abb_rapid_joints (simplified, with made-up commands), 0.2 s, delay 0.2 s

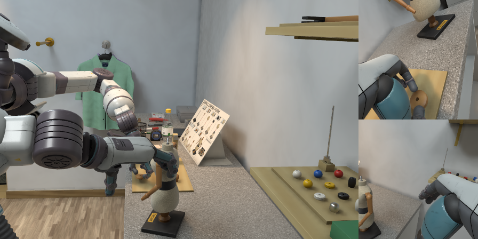R joints -17 97 42 98 139 -45 -22, 679 -447 323, 9 52 -85, 88 35 31, 119, tips 21 -14 152, 30 130 154, 6 130 155. L joints 108 67 -107 128 52 -45 41, 576 195 34, 0 1 -100, -82 57 1, 20, tips 24 -30 134, 26 -85 136, 9 -55 81. Torso joints 493. Base. Camera 804 -1164 660, -5 97 -25, 100 7 5
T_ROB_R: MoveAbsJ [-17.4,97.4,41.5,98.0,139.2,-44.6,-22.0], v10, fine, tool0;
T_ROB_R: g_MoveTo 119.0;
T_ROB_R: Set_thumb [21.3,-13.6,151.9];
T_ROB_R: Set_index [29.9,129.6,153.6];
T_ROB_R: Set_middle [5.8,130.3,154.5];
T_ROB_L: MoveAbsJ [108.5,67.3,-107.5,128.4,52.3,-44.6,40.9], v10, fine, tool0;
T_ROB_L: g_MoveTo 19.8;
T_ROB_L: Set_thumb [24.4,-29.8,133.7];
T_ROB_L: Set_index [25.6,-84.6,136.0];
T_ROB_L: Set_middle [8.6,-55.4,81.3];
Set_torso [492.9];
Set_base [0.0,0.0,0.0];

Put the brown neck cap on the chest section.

T_ROB_R: MoveAbsJ [-17.7,97.5,41.4,97.9,139.4,-44.5,-22.3], v10, fine, tool0;
T_ROB_R: Set_thumb [21.2,-13.5,151.9];
T_ROB_R: Set_index [30.0,129.5,153.6];
T_ROB_R: Set_middle [5.7,130.2,154.5];
T_ROB_L: MoveAbsJ [116.0,68.4,-103.7,131.8,61.1,-52.8,43.0], v300, fine, tool0;
T_ROB_L: g_MoveTo 4.4;
T_ROB_L: Set_thumb [24.1,-33.0,132.1];
T_ROB_L: Set_index [25.9,-80.0,134.3];
T_ROB_L: Set_middle [8.6,-55.4,81.2];
Set_torso [494.2];
